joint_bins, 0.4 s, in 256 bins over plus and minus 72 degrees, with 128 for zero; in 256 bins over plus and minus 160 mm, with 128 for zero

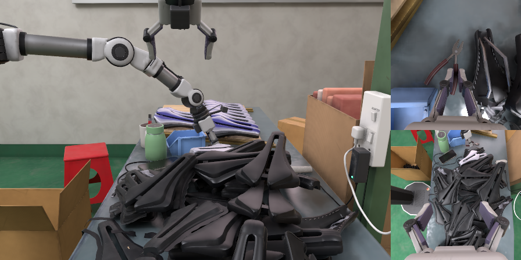R joints 134 -4 62 38 -76 78, 667 -90 419, -4 57 -82, 100 6 0, 96. L joints 92 18 41 15 -25 -17, 776 455 40, 44 2 -90, 22 -97 8, 10. Torso joints 664. Camera 704 -741 453, -1 96 -28, 100 1 0

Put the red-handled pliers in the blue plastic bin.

128 128 128 128 128 128 255 147 132 148 121 130 130 0 128
